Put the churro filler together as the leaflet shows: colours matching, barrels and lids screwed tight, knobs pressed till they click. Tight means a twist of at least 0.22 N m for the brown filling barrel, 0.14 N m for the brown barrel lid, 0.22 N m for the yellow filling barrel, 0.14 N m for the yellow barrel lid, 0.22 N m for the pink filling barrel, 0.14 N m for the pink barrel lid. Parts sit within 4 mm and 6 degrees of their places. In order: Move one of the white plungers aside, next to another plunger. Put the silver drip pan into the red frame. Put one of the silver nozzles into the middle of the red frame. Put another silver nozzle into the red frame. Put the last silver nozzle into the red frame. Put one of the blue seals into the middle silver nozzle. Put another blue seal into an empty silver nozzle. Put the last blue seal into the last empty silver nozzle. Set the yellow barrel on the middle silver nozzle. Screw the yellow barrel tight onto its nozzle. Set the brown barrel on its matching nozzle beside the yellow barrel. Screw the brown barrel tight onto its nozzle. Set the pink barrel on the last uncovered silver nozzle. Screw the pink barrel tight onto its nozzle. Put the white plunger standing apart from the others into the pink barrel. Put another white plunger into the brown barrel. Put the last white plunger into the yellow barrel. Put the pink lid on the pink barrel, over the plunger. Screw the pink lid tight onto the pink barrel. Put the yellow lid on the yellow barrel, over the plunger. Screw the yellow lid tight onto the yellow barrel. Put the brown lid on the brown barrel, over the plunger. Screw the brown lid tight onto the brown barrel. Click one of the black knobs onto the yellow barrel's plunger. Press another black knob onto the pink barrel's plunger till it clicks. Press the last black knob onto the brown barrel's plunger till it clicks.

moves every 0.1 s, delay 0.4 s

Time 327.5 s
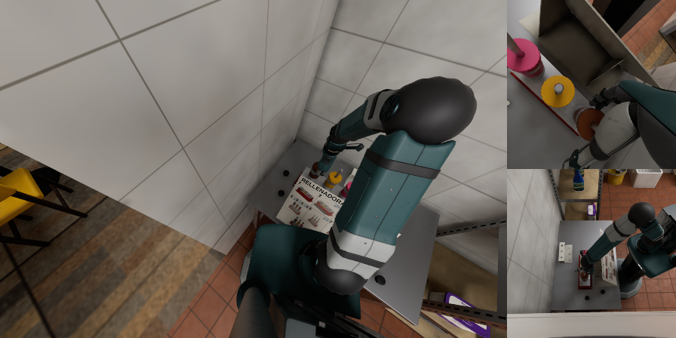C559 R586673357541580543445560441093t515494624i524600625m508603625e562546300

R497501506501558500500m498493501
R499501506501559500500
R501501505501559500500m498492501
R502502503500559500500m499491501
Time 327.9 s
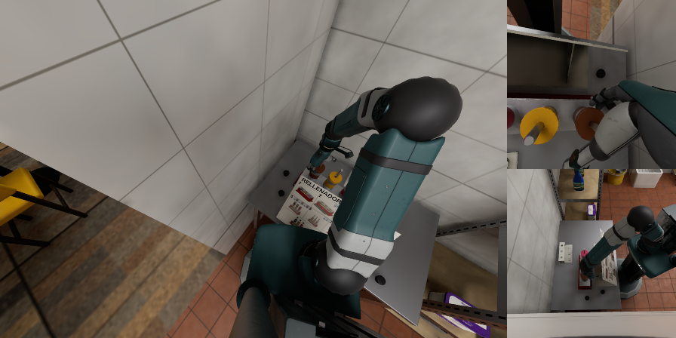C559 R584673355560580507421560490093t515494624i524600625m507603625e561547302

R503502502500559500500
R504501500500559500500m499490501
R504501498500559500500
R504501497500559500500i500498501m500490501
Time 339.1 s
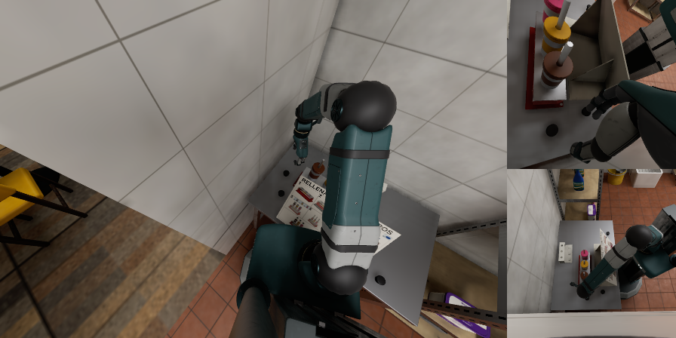C559 R550674369490594532514533407054t515513624i524584626m506581625e549555312

R498544494498499500500
R502543496497500500500
R503540494495500500500
R502536490493500499500
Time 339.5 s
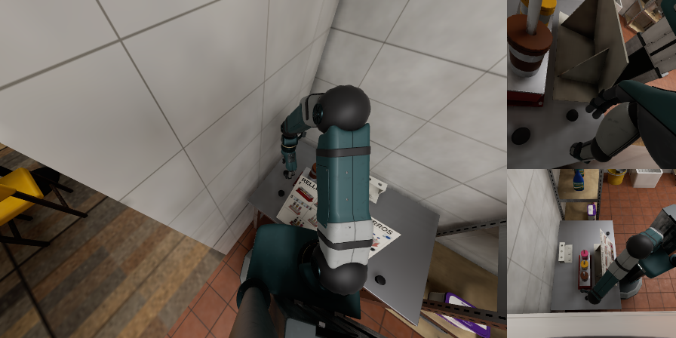C559 R540690358487597522523525406054t515513624i524581626m506581625e542562318

R501532485491500499500
R497528480490499499500
R494524477490497499500
R496519478491498499500
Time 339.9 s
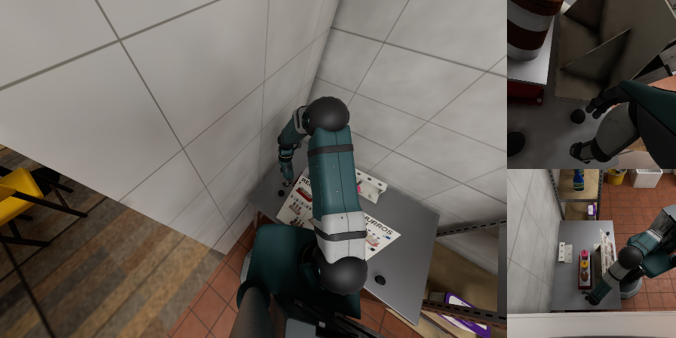C559 R540705355488598517523519405054t515512624i524581626m506581625e541572325

R502514482493500499500
R503508490496501499500
R502503496498500500500
hold
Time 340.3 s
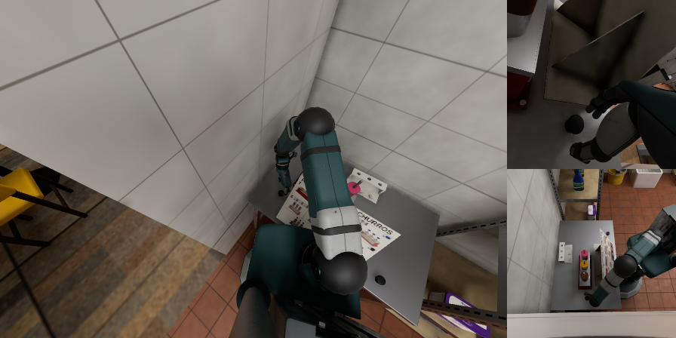C559 R539717347489599503526505404054t515512624i524581626m506581625e539583330

hold
R501508502
R501515503
R501519502
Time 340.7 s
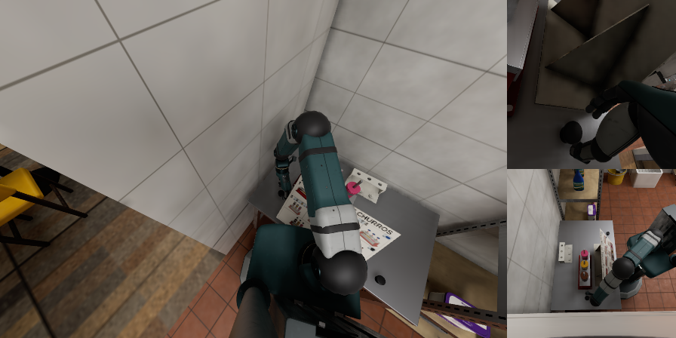C559 R540720343490599497525500403054t515512624i524581626m506581625e539588332

R500518501
R500511500
R500504500
hold
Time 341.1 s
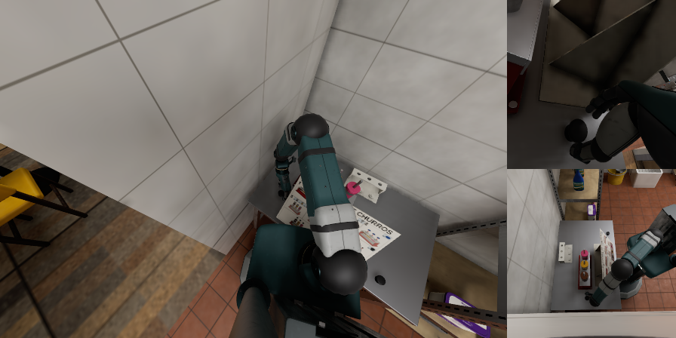C559 R540723343490599497525500403054t515512624i524581626m506581625e539591333

hold
Rt500505500i500495500m500495500
hold
Ri500495500m500495500
Rt500504500i500494500m500495500
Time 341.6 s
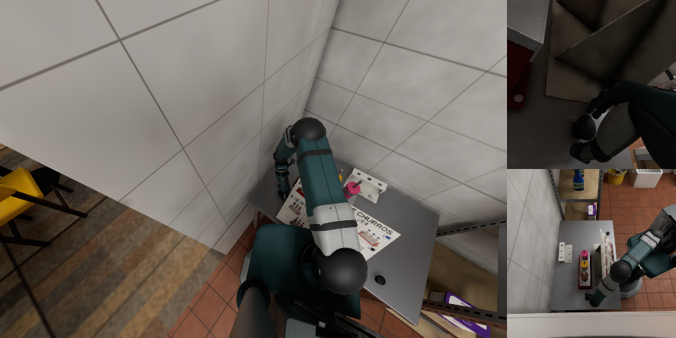C559 R540727344490599497525500403054t515512624i524581626m506581625e539595334

Rt499504500i500494500m500495500
Ri500494500m500495500
Rt500504500i500494500m500495500
Rt500504500i500494500m500495500
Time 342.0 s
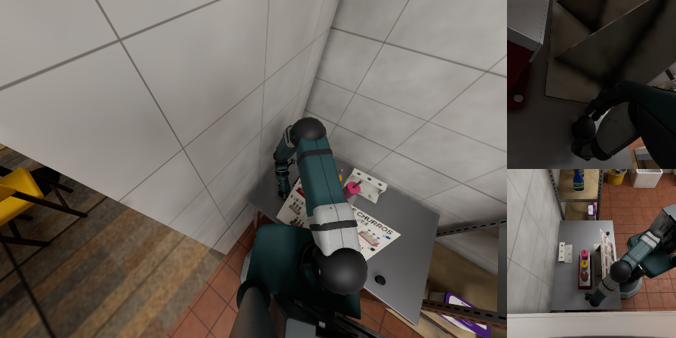C559 R540727343490599497525500403043t516517624i524575626m506575625e539595334

Rt500499500i500498500m500495500
Rt500504499i500497499m500499499
Rt501511498i499495498m500497498
Rt502518497i499493498m500495498
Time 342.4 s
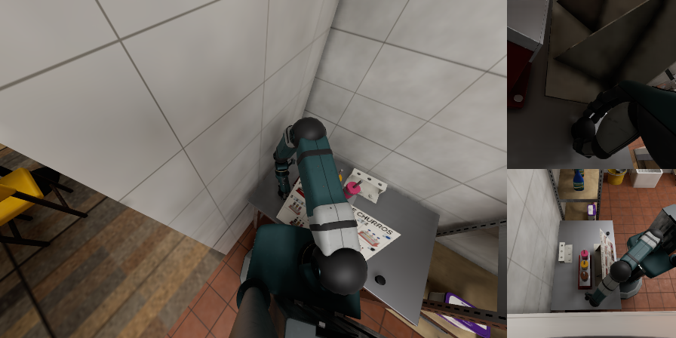C559 R540727343490599497525500403034t515520625i524568626m506569626e539595334

R500495500t502517496i499492498m500494498
R500486500i499491498m500493498
R499477503501500500500m500492498
R498472508503500500500
R498471514506500501500t501516497
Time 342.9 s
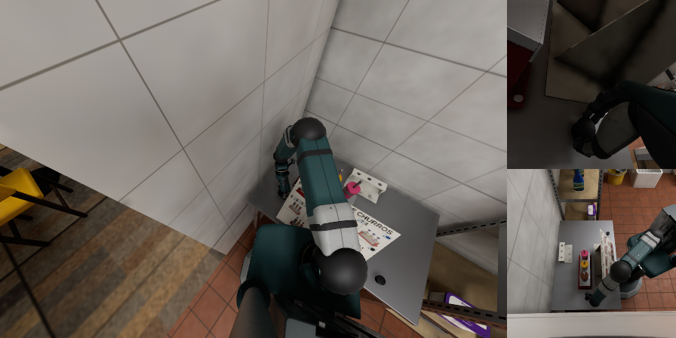C559 R540727343490599497525500403032t515522624i524568625m506569625e539595334

R502473519509501501500
R506473519509502501500
R507470516506503501500
R506466513504502500500
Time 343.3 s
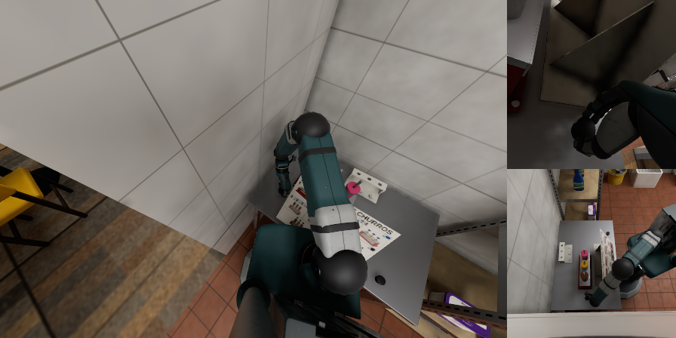C559 R539719345490599499525502403031t515522624i524567625m506569625e539588332

R504463511502502500500
R503458508
R501452504
R500447501
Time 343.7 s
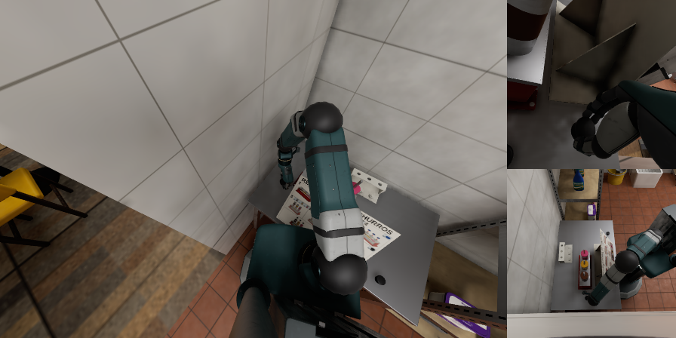C559 R541707353488599511523513404031t515522624i524567625m506568625e541576327

R500446500
R500446500
R501446500499500500500
R504446499499501500500
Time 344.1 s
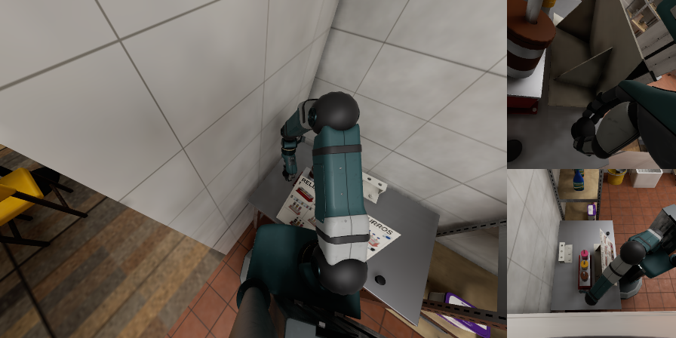C559 R542690356489598513521515404031t515522624i524567625m506568625e543565320

R510448498498503500500
R520453497498505500500
R532461495497509500500
R542472492496512500500
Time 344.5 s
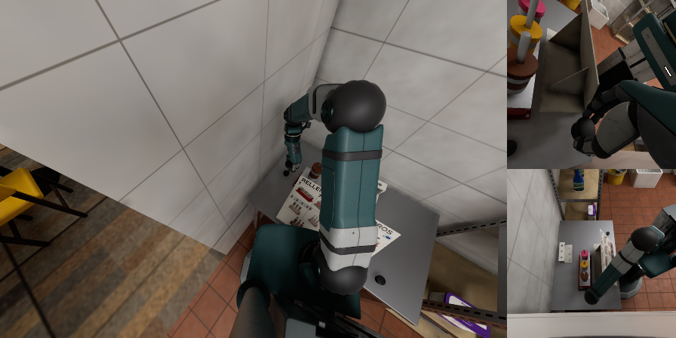C559 R543664356489598513521515403031t515522624i524567625m506568625e544550307

R549485490496514500500
R550495490496515500500
R550502490495515500500
R549506491495514501500
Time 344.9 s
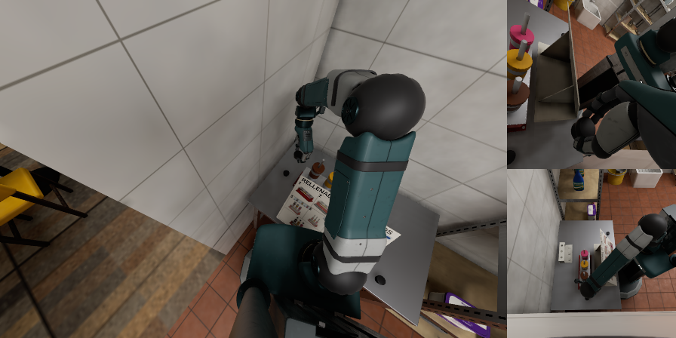C559 R551648355489599512514513402031t515522624i524567625m506568625e548545301

R547508491496514501500
R544510491497514500500
R541512491497513500500
R535513494497510501500
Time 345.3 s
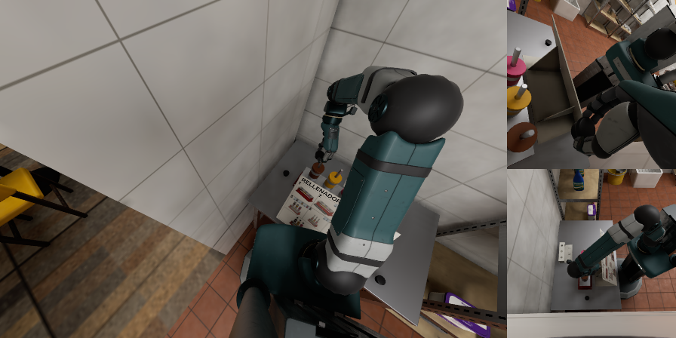C559 R574644350491599507491506401031t515522624i524567625m506568625e562546300

R526511496498507501500
R515507498499505500500
R506503499
R500501500
